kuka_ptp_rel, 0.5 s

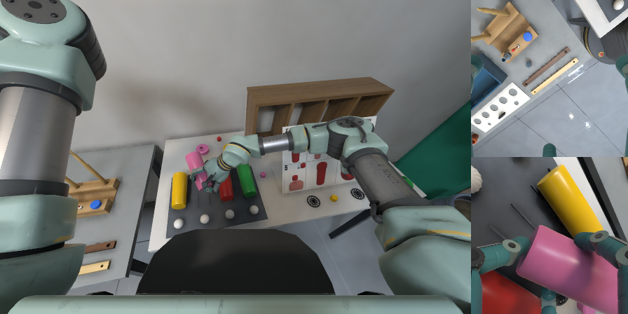R joints 83 14 -105 101 -116 46 -132, 448 126 914, 5 58 -81, 84 41 35, 55, tips 0 -31 145, 33 18 146, -34 18 146. L joints 113 1 67 96 11 138 111, 331 511 1249, 0 0 -100, 0 -100 0, 142, tips 0 82 147, 71 -41 147, -71 -41 147. Torso joints 412. Base. Head 0 48. Camera 106 0 1445, 66 0 -75, 0 -100 0

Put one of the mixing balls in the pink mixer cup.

R: PTP_REL {A1 -12.04, A2 15.94, A3 1.71, A4 4.87, A5 -6.10, A6 -33.07, A7 -13.88}
R: GRIP(40.5)
R: SET_index({index_x -0.1, index_y 1.3, index_z 0.0})
R: SET_middle({middle_x 1.0, middle_y 0.9, middle_z -0.5})
L: PTP_REL {A1 0.03, A2 0.00, A3 0.01, A4 -0.09, A5 -0.04, A6 0.04, A7 0.06}
